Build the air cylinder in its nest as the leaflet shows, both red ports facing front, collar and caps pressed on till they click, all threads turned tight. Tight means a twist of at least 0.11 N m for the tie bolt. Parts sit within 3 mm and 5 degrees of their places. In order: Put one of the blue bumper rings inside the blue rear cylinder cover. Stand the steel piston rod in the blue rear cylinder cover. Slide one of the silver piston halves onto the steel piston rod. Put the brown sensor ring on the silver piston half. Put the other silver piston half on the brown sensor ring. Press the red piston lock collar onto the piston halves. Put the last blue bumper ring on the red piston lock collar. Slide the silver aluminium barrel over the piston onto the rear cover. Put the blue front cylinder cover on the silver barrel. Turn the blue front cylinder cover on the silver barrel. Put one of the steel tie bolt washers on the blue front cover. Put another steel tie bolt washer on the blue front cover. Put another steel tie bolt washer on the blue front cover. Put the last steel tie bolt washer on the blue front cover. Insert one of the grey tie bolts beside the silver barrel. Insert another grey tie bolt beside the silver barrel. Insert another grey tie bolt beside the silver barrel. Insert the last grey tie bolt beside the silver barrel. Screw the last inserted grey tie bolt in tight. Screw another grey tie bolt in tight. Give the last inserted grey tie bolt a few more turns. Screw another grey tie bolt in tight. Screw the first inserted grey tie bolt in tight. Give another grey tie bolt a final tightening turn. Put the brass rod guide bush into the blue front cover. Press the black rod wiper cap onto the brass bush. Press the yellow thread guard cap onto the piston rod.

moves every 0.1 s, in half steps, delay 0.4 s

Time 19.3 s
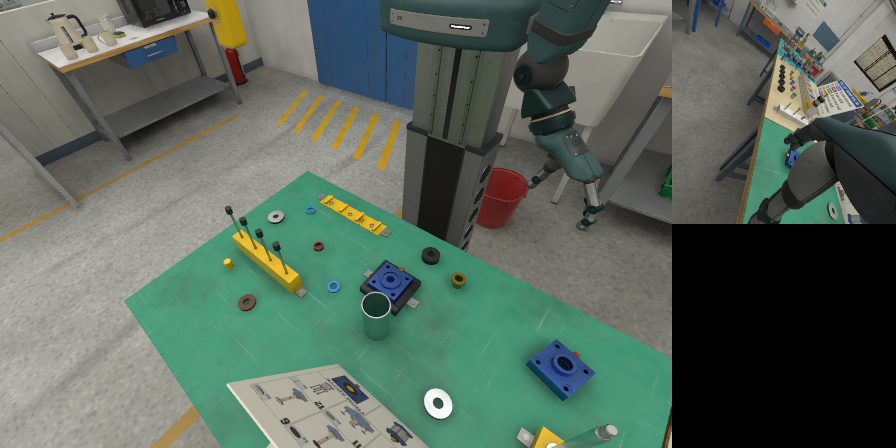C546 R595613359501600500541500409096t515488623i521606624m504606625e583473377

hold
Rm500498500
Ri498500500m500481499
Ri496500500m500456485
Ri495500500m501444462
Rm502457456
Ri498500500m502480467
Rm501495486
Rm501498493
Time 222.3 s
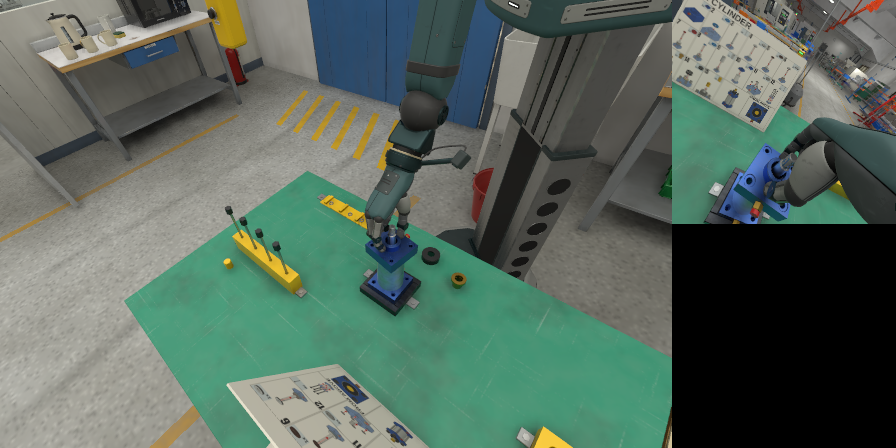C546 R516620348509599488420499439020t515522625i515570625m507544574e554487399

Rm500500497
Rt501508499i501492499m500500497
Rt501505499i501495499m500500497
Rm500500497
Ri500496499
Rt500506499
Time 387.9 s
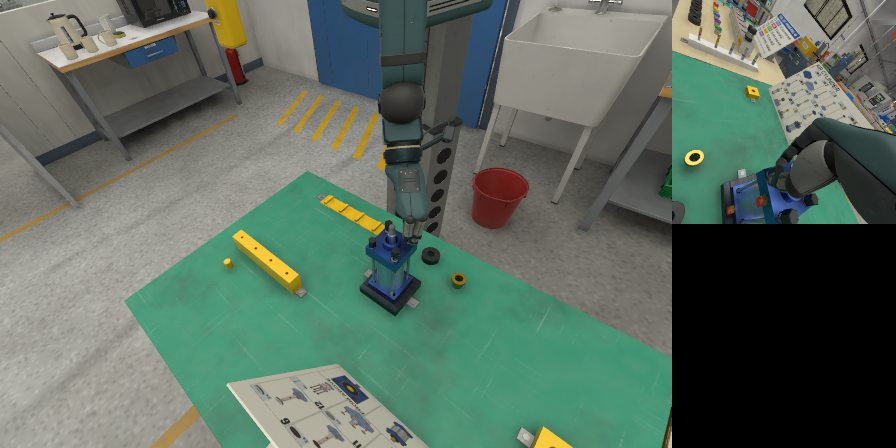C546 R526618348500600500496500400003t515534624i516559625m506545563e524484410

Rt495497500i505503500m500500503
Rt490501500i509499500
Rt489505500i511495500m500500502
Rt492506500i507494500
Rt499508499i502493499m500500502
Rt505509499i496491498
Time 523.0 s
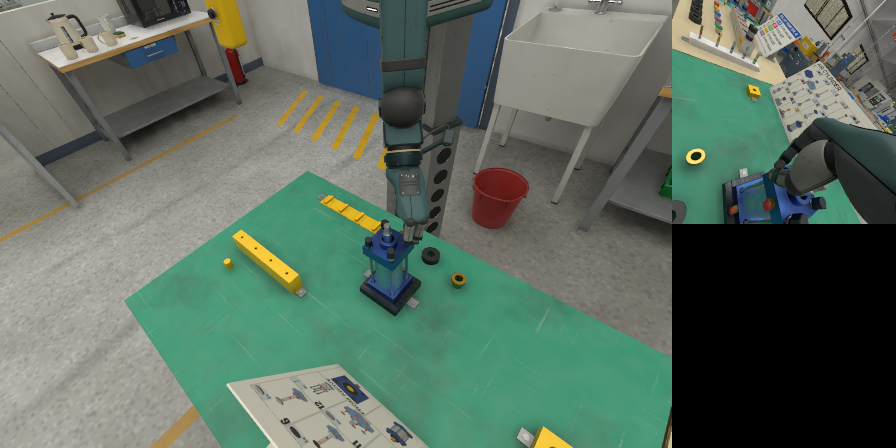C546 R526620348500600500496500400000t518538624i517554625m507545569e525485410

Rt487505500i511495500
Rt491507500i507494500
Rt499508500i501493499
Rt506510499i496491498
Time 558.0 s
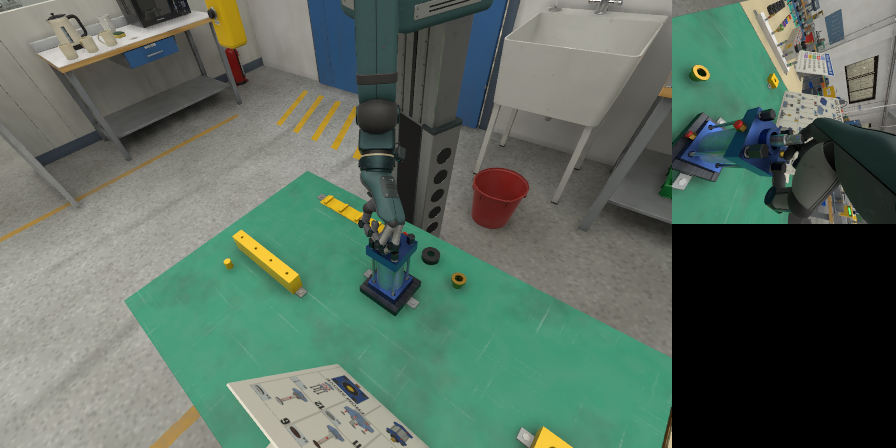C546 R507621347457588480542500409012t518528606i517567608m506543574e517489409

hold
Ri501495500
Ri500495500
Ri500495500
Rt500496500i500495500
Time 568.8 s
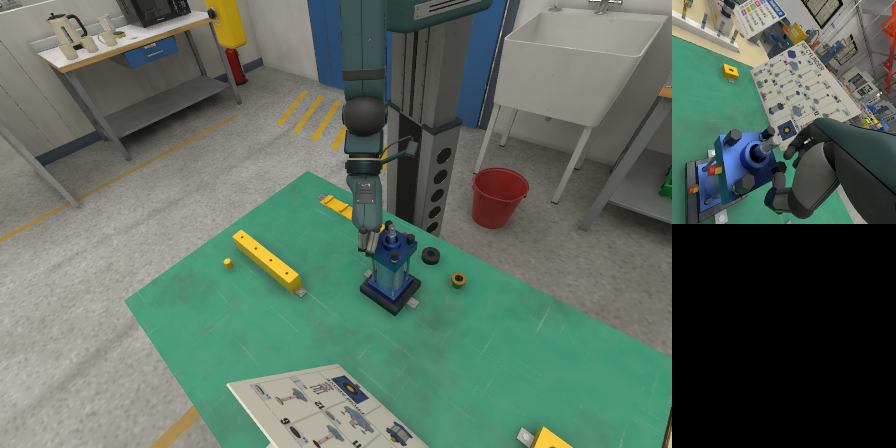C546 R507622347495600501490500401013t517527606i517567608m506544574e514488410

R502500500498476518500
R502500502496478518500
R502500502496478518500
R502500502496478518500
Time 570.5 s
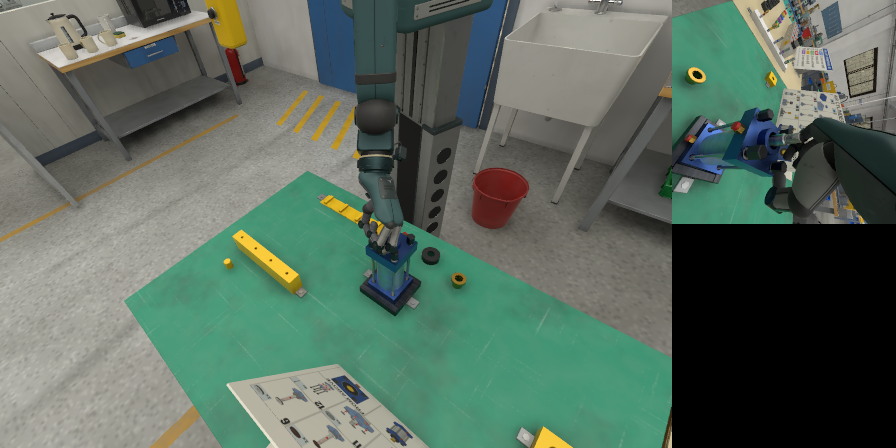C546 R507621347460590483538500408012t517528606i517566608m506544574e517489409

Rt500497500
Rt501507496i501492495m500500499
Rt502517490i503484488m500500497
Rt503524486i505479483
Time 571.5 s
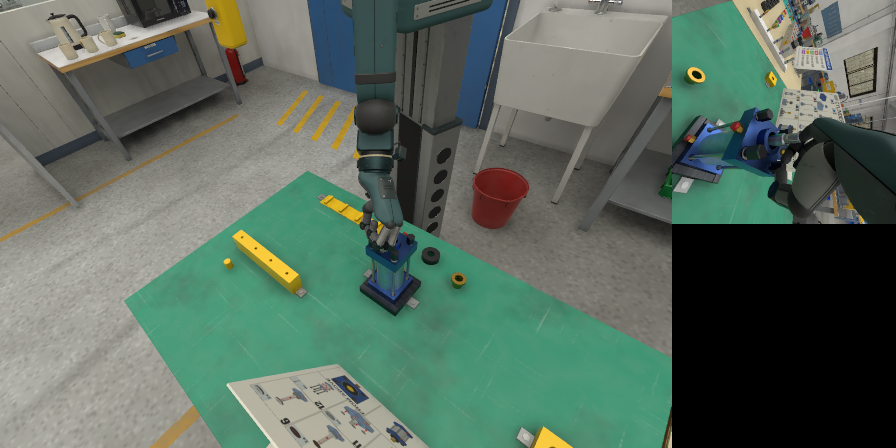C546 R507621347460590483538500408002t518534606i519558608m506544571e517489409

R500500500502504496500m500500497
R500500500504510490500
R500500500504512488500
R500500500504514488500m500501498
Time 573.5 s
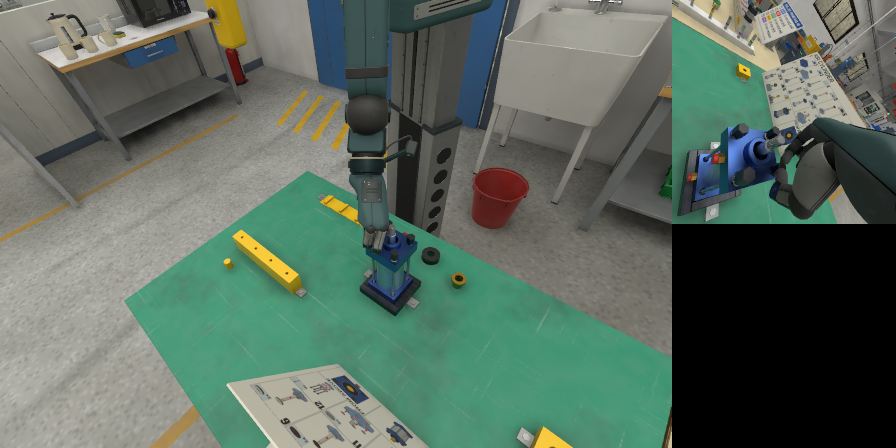C546 R507621347489599500499500400002t516534607i519558609m506545563e515487410

hold
R500504502498506496500
R500506502498512492500
R498506502498514490500
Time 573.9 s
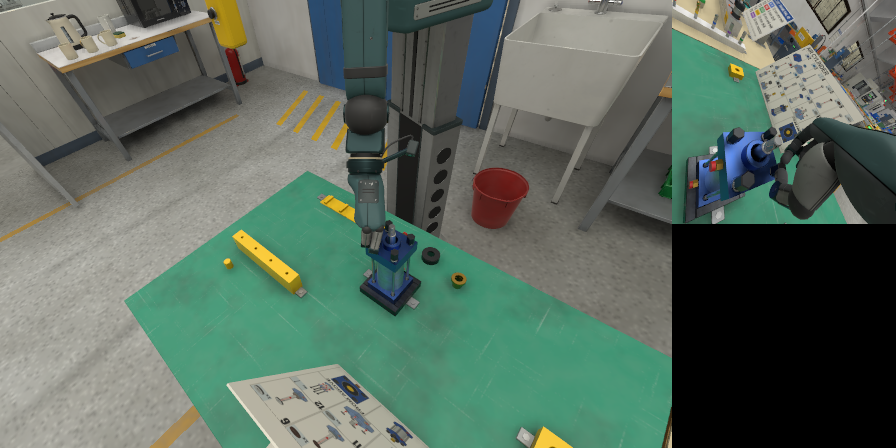C546 R507621347493600501493500400002t517534607i519558609m506545563e514487410

R498506502498514490500
R498506502498514490500
R498506502498514490500
R500506502498514490500
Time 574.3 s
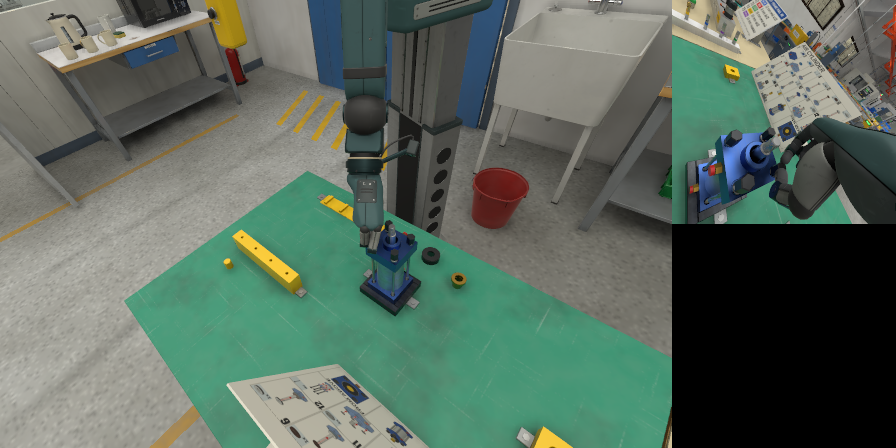C546 R507621347497600500487500401002t517534607i519558609m506545563e514487410

R500506502498516490500
R500506502498516490500
R500506502496514490500
R500506502496514490500
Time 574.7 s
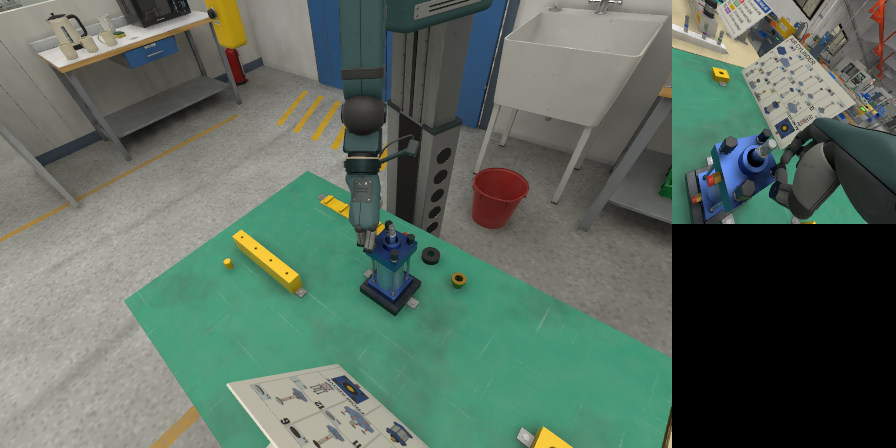C546 R507621347504600499477500403002t517534607i519558609m506545563e514487410

R498506502496514490500
R500506502496514490500
R500506502498512492500
hold
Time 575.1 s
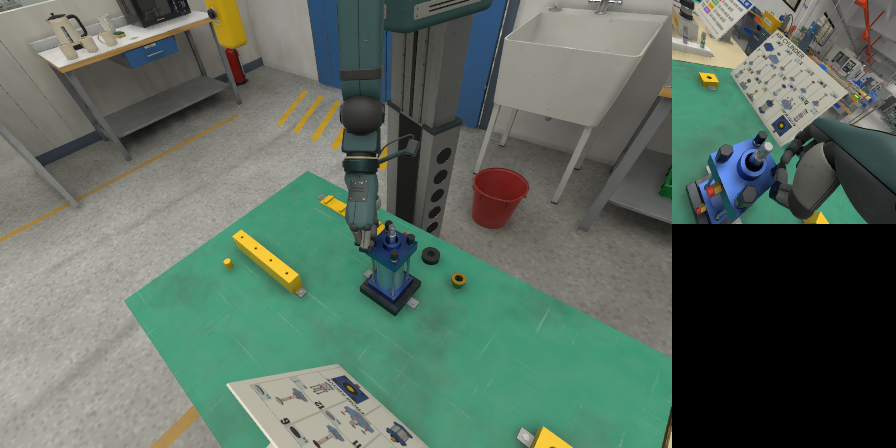C546 R507621347512599495466500406002t517534607i519558609m506545563e513488410

R500506502500502498500
hold
hold
R500508502498506496500
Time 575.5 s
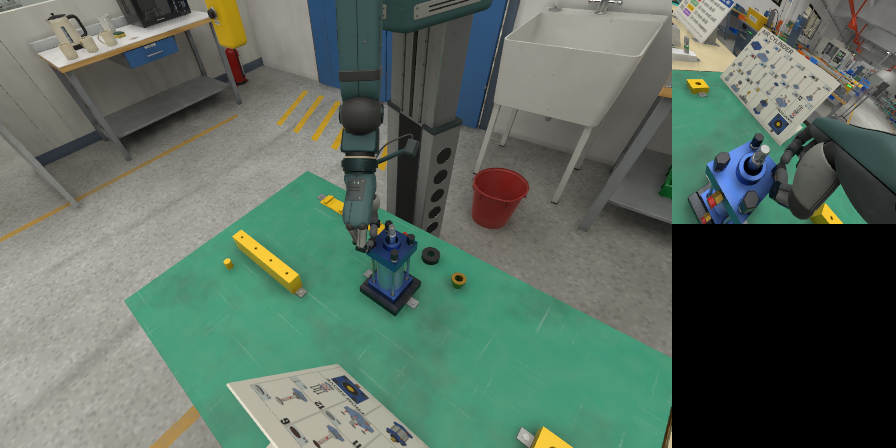C546 R507621347517598492458500409002t517534607i519558609m506545563e513488410

R500508502496510492500
R500508502496512490500
R500508502494514490500
R500508502494514490500
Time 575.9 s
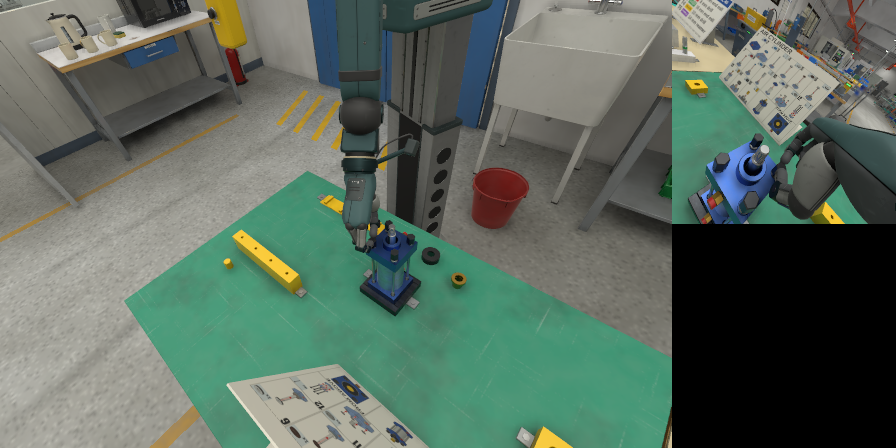C546 R507621347518598492457500410002t517534607i519558609m506545563e513488410

R500508502494514490500
R500508502494514490500
R500508502494514490500
R500508502492514490500
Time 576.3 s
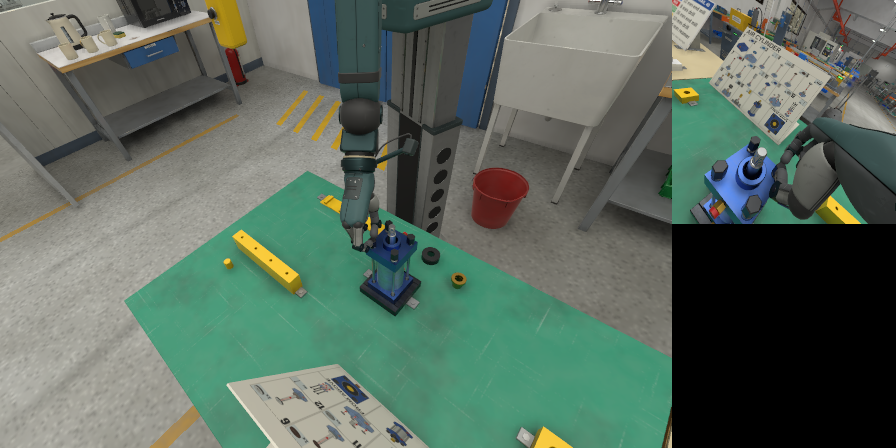C546 R507621347524596486449500414002t517534607i519558609m506545563e512488410

R500508502492514490500
R500508502492514490500
R502508502492512490500
R502508502492510490500
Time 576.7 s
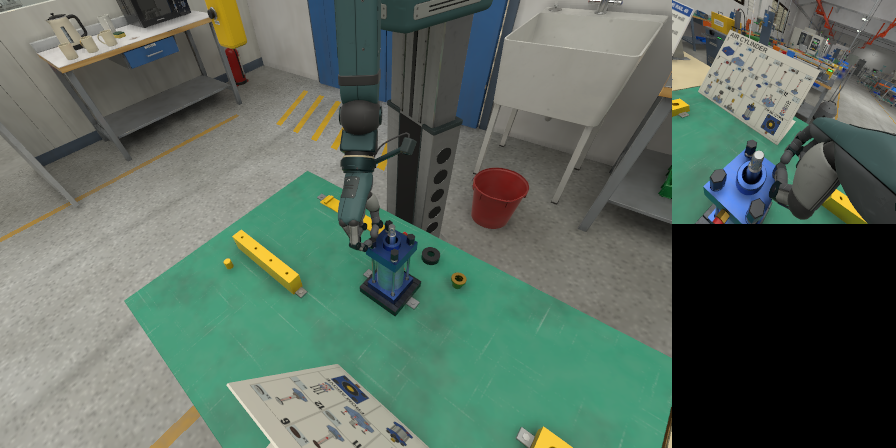C546 R507621347528594479442500419002t517534607i519558609m506545563e512489410

R502508502494510492500
hold
hold
R500500500500500500500
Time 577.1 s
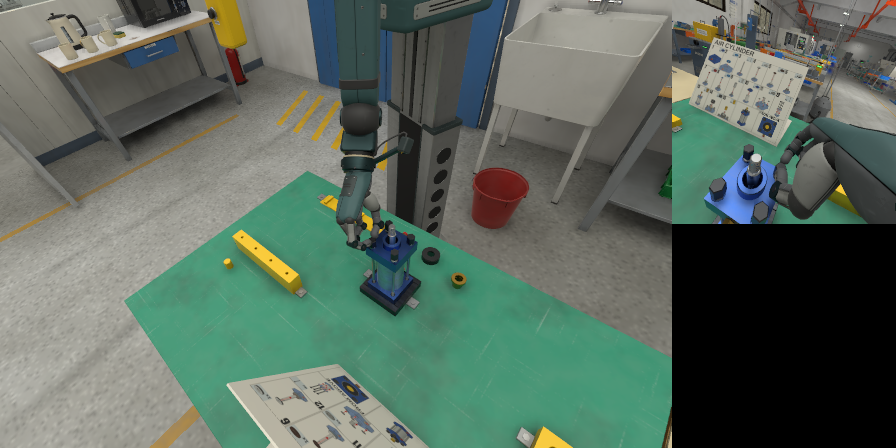C546 R507621347533589470433500425002t517534607i519558609m506545563e511491410

hold
hold
hold
hold
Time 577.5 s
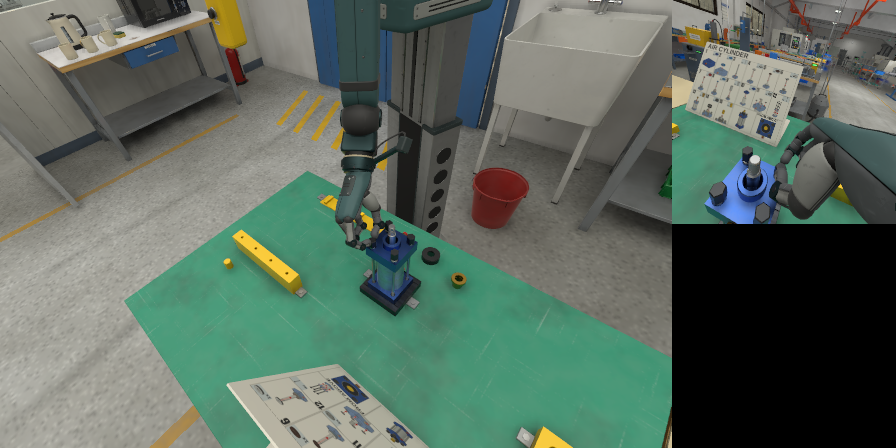C546 R507621347535588467431500428002t517534607i519558609m506545563e511491409

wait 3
Rt506524484i505477483
Rt503512493i502488493
Rt500499500i500499500
Rt500497500i500502500
Rt500495501i500505500
Rt500491500i499510499m500499503
Rt501495500m500499507
Rt501498499i499504499m500498507
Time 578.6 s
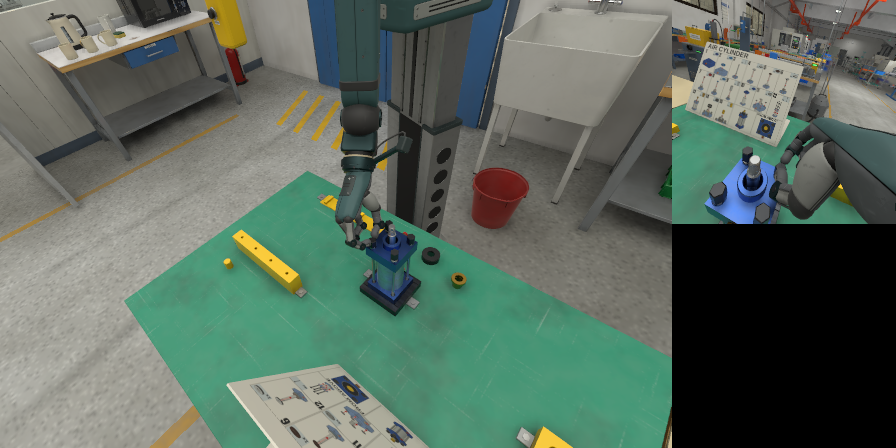C546 R507621347535588467431500428003t517534607i518558609m506545563e511491409

Rt501499500m500500506
Rm500500505
Rt501498500i500499500
Rt501497500
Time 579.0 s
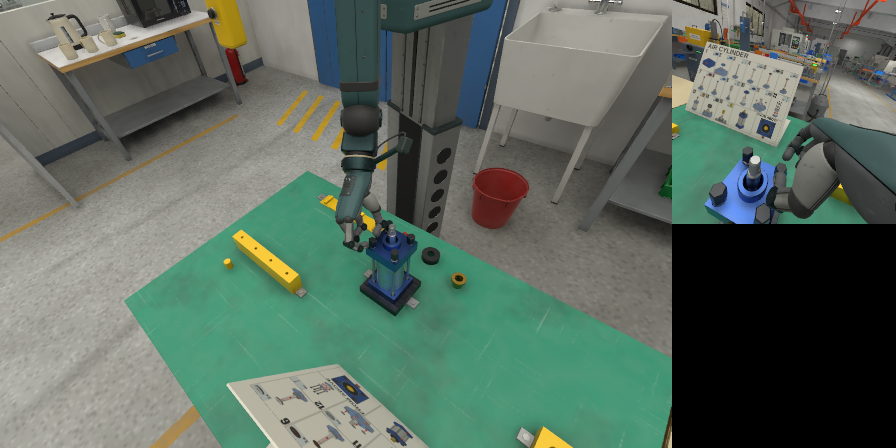C546 R507621347535588467431500428012t517528607i518566608m506544566e511491409

hold
Rt501497501m500500501
R500502502502496504500t501497501
R500506502508490508500
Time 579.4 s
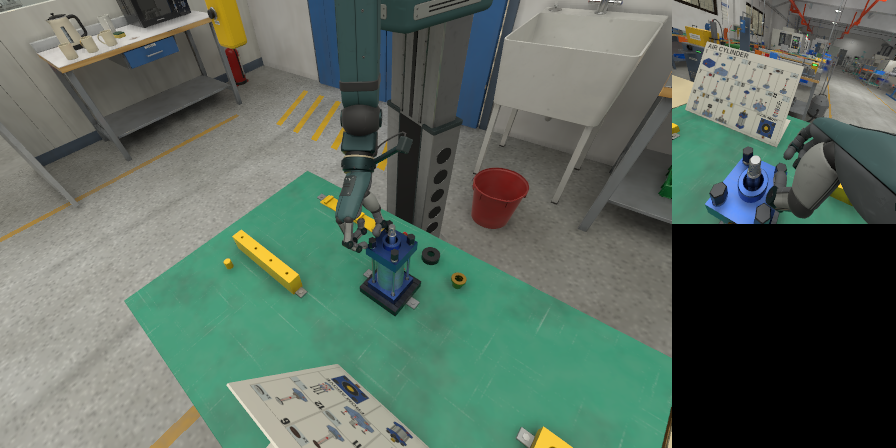C546 R508621347535588467431500428011t517529606i517567608m506543573e511491409

R500506500512484512500t501497502
R498504500512480516500
R498500500512478518500t500497501
R500498502512478518500
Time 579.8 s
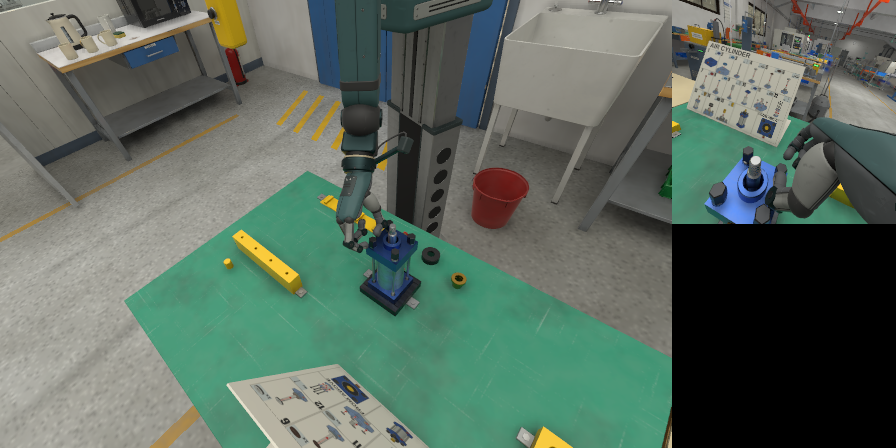C546 R508621347534589469433500426011t517528606i517566608m506543574e511491409

R500498500512476518500
R500498498510476518500
R500498498508476518500t500501500
R500498500508476518500
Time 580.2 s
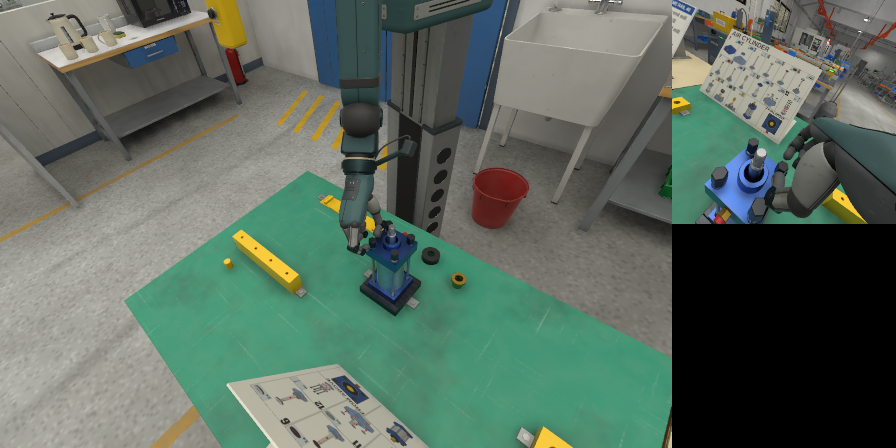C546 R508622347527595482444500417013t518527607i517566608m506543574e512490410

R500498498508476516500
R502498498508476516500t499501500
R502498498506474518500
R502500500504474518500
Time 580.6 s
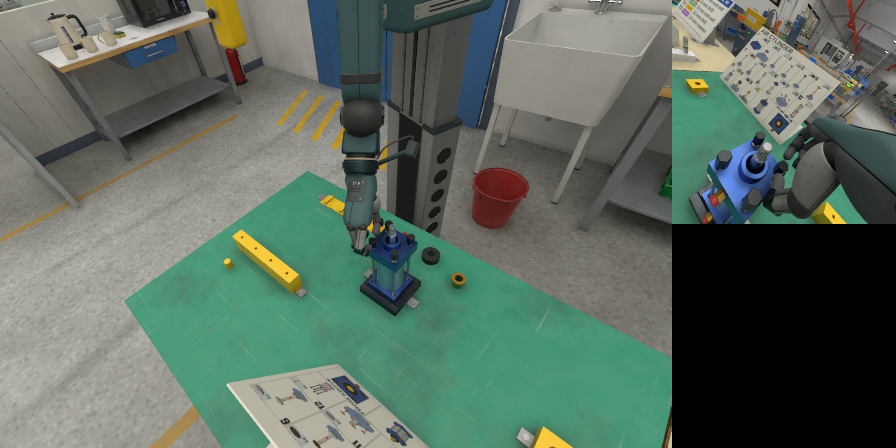C546 R507622348516598492460499408014t518526607i517566608m506543574e513489410

R502500500504474518500
R502500500504476518500
R502500500502476518500
R502500500500476518500
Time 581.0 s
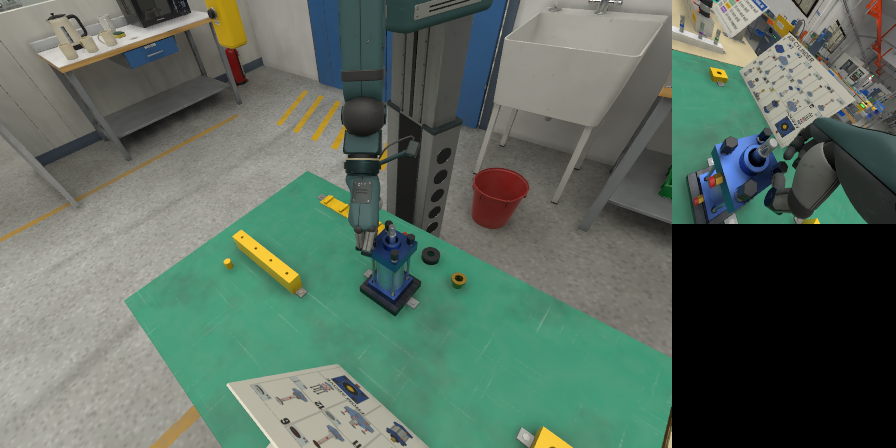C546 R507622347504600499478500402013t517527607i517566608m506543574e513488410

R502500500500474518500
R502500500500476518500
R502500502500476518500
R502500502498476520500
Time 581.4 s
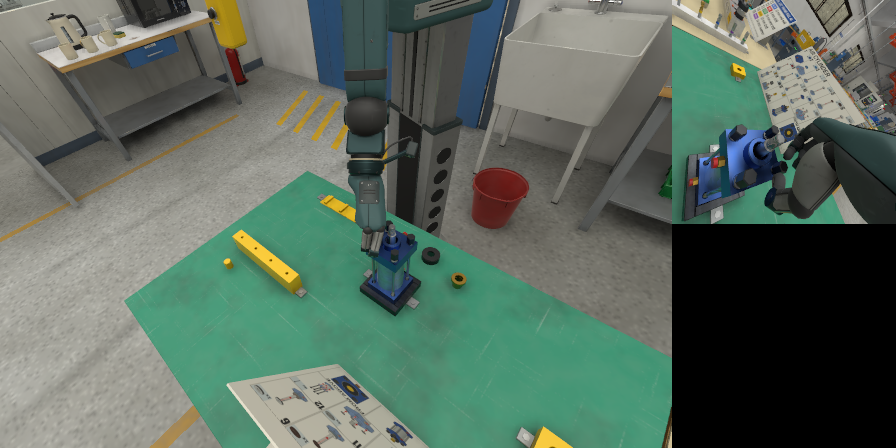C546 R507622347490600500497500400013t517527607i517566608m506543574e514488410

R502498500496476520500
R502500500496476520500
R502500502494478520500
R502500502494478520500
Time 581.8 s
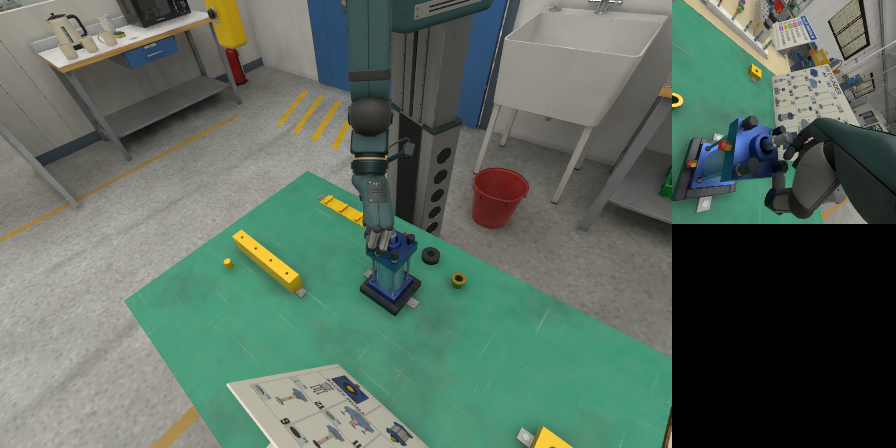C546 R507622347477597496516500401013t517527607i517566608m506543574e515488410

R502500502494480518500
R502500500494484514500
R500500500496492508500
hold
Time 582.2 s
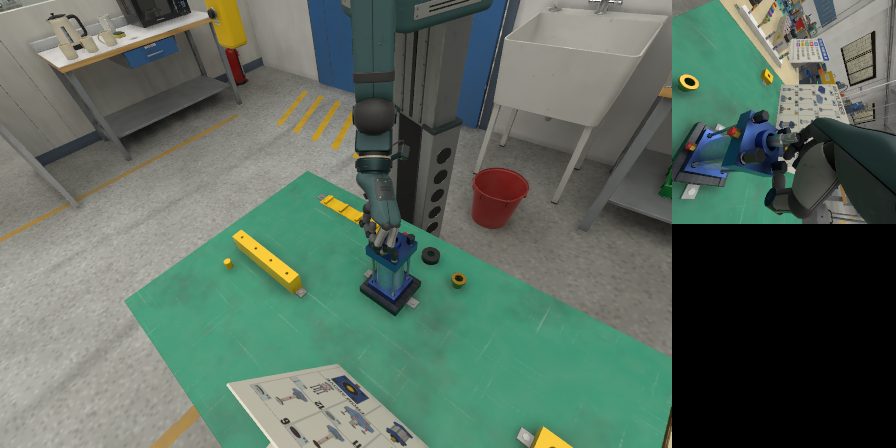C546 R507622347464592487533500406013t517527607i517566608m506543574e516488409

hold
Rt500501500i500499500
Rt501505499i501495500
hold
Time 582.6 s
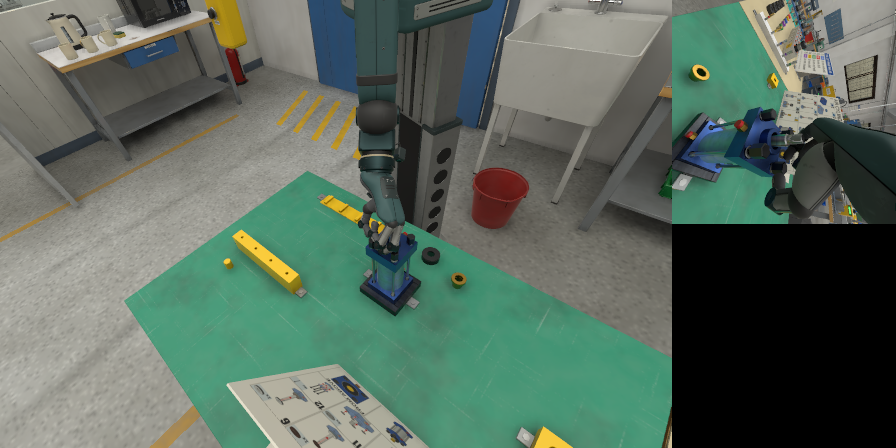C546 R507621347458588480542500409013t517527607i517566608m506543574e517489409

Ri500495500
Rt500502500i500495500
Ri501495500
Rt500497500i501495500
Rt500503498i501495497m500500499
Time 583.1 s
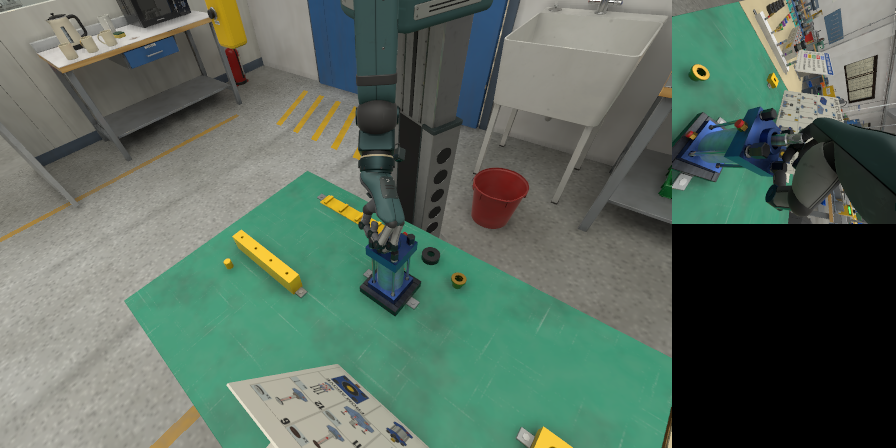C546 R507621347458588480541500409007t518531606i518562608m506543574e517489409

Rt501513493i502487491m500500497
Rt502522488i504480485
Rt503522487i503479484m500500497
R502504504502498502500t503524485i501476482m500500497
Rm500500497
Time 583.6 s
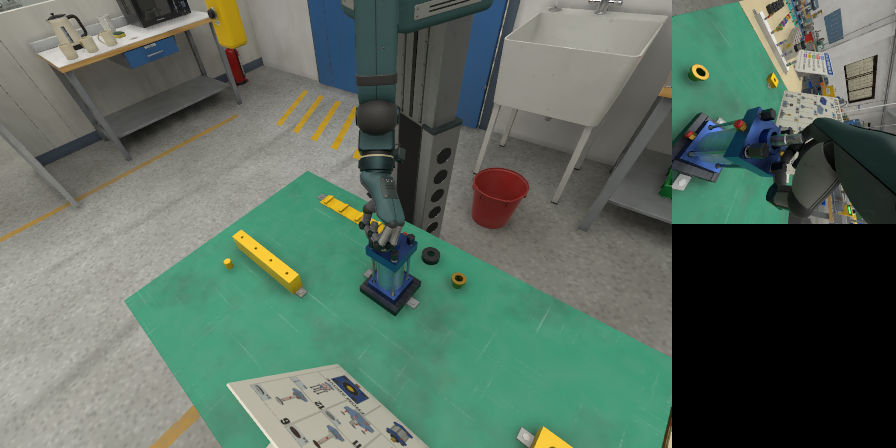C546 R507621347458588480541500409004t518531606i519558608m506543574e517489409

Ri505476481m500500497
Rm500500497
hold
R496500500500504498500t506523484m500500497
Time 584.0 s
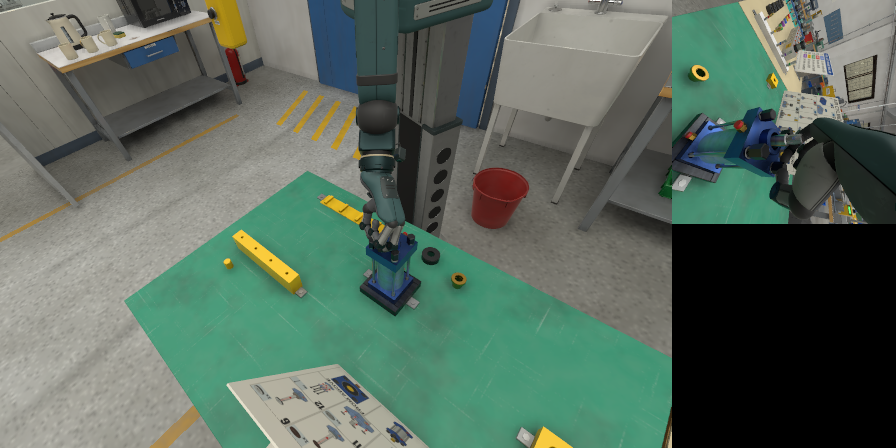C546 R507621347458588480542500409002t516534606i519558609m506543570e517489409

R496500500502508492500
R496500500504512490500
R496500500506514488500m500501498
R496500500504514488500
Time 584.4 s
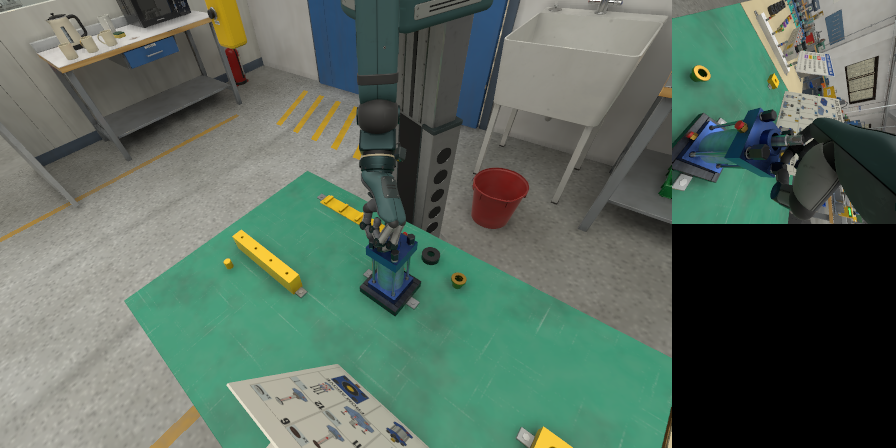C546 R507621347458588480542500409002t515534606i518558609m506543567e517489409

R496500500504514488500
R496500500504516488500
R496500500502516486500
R496500500502516488500
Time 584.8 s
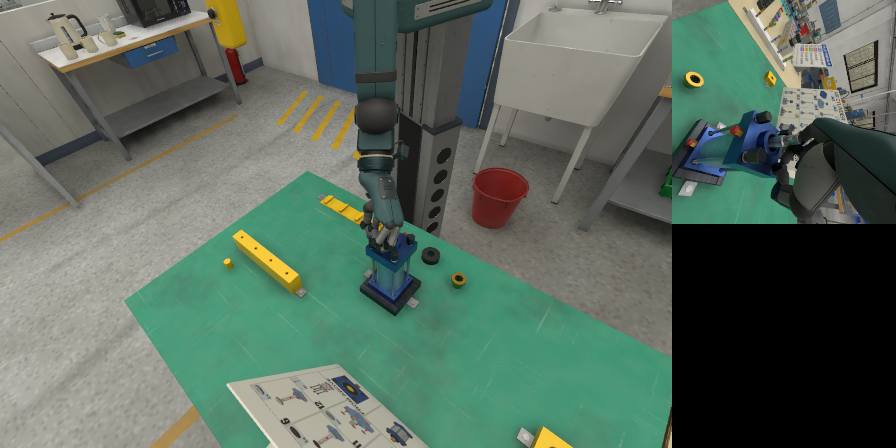C546 R507621347463592487534500406002t515534606i518558609m506544564e517488409

R496500500502516488500
R496502500502516488500
R496502502502516488500
R496502502502516488500
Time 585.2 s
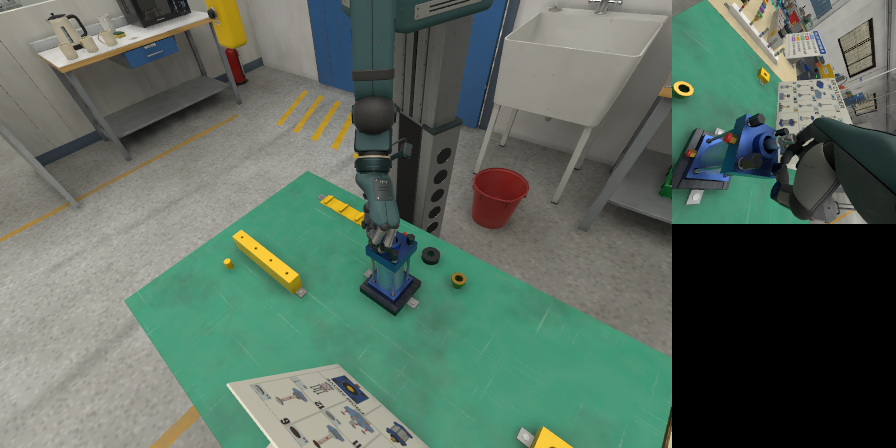C546 R507621347471595493524500403002t515534606i518558609m506544563e516488410

R496502500500516488500
R496502502500516488500
R496502502500516488500t507524484m500501499
R496502502500516488500
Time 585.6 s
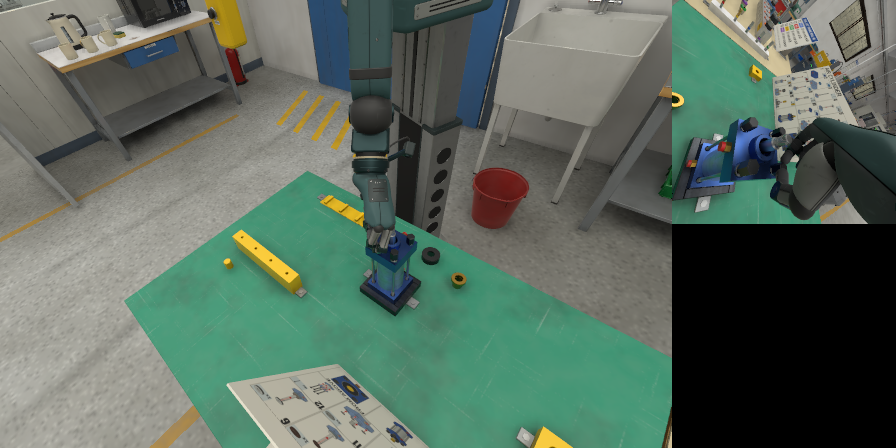C546 R507621347479598497513500401002t516534606i518558609m506544563e516488410

R498502502500514490500
R496502502500510494500
hold
hold
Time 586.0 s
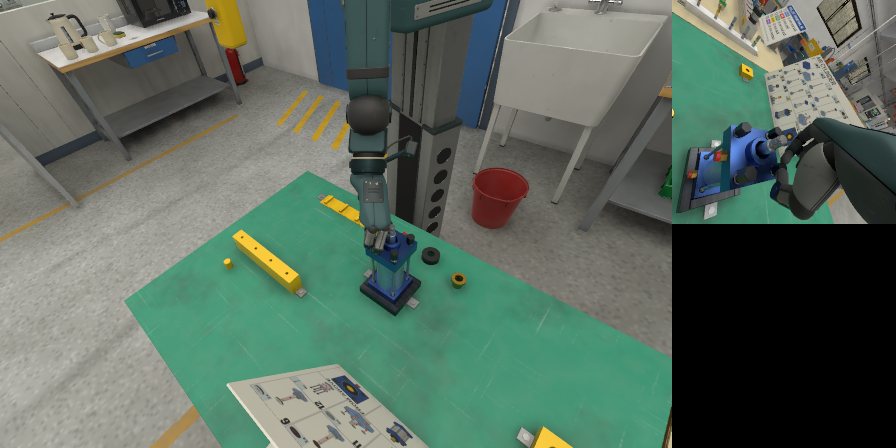C546 R507621347487599500502500400002t516534607i518558609m506545563e515487410

R496504502500508496500
R494504502498514492500
R494506502498516490500
R492506504498518488500
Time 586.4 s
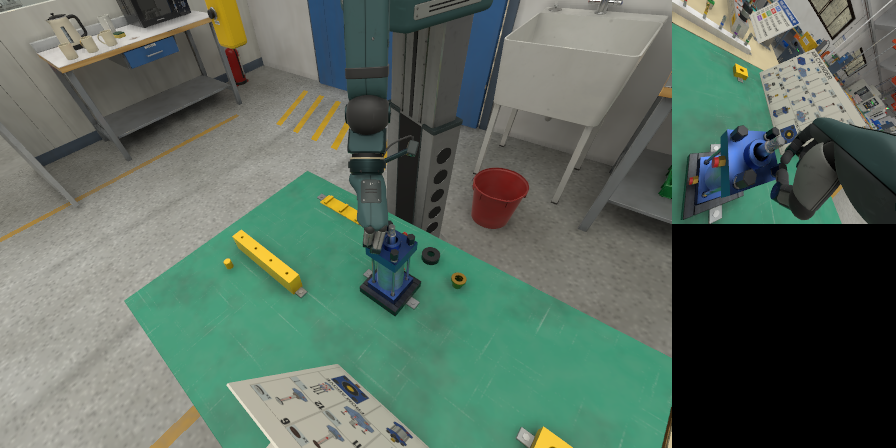C546 R507621347490600500497500400003t515534607i518558609m506545562e515487410

R492506504498520488500t509524482i506476481
R492506504498518488500
R494506504498518488500
R492506504498518488500
